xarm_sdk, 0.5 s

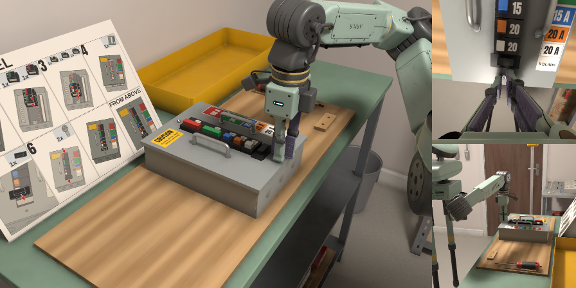R 510 2 106, 0 0 -100, 2 -100 0, 8. Base. Camera 300 608 548, 42 -71 -56, -86 -50 0
arm.set_servo_cartesian([510.3, 2.3, 106.0, -179.8, 0.1, 1.1])
arm.set_gripper_position(59)
base.move(0.0, 0.0, 0.0)

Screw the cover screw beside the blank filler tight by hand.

arm.set_servo_cartesian([514.6, 7.3, 105.8, -180.1, 0.2, -56.0])
